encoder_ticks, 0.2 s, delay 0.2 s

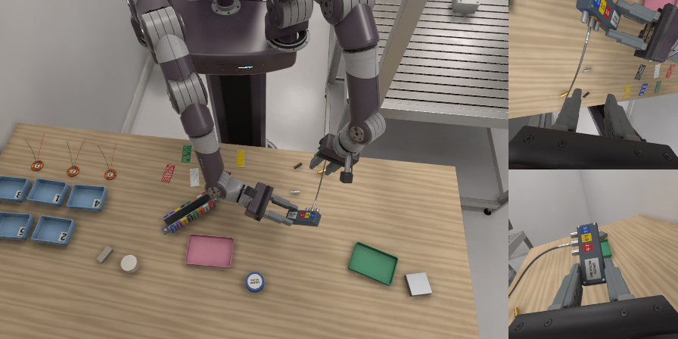R joints -26 80 30 44 -54 -61 -157, 528 214 137, 30 93 -21, 95 -31 -4, 36. L joints 25 29 34 84 21 46 126, 417 293 227, -7 -32 -94, -19 -92 33, 37. Torso joints 899. Camera 928 154 1130, -48 -4 -88, -5 100 -2
1753,2961,2386,2550,1435,1353,265,36,2336,2383,2438,3005,2291,2572,3482,37,899

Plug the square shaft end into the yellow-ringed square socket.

1668,2788,2401,2681,1484,1642,315,26,2344,2371,2440,3018,2284,2575,3479,37,899
